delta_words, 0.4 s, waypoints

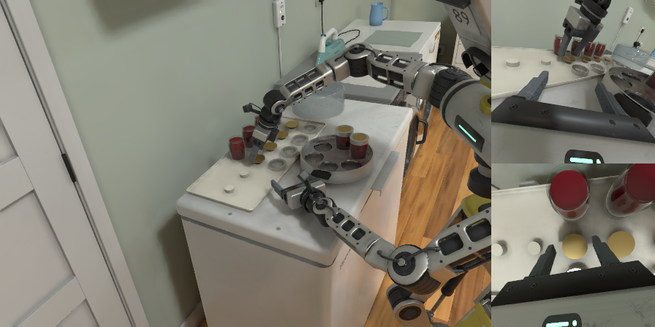R -38 722 1199, -36 92 15, 38 0 92, 70. L 56 722 1022, -40 9 91, 92 0 40, 90. Base. Camera 1619, -6 54 84, 99 10 0

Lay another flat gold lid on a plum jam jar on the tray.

R right 1 down 15 away 1 L right 0 B500500500
